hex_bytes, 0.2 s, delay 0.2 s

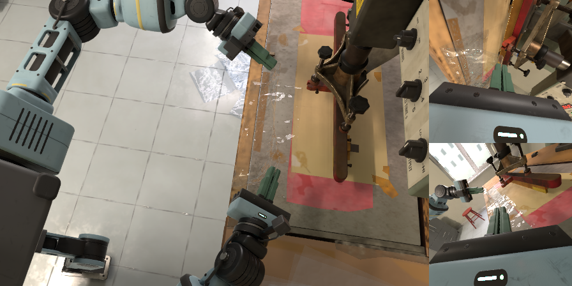R 104 749 290, 37 13 92, 86 32 -39, 2. L 116 742 573, 77 43 -47, 45 -89 -7, 2. Camera 1599, -2 90 44, 100 2 0

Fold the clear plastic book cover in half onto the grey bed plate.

74F8AB85270079C8E7FF685F77E8EF89581C7D6FF9
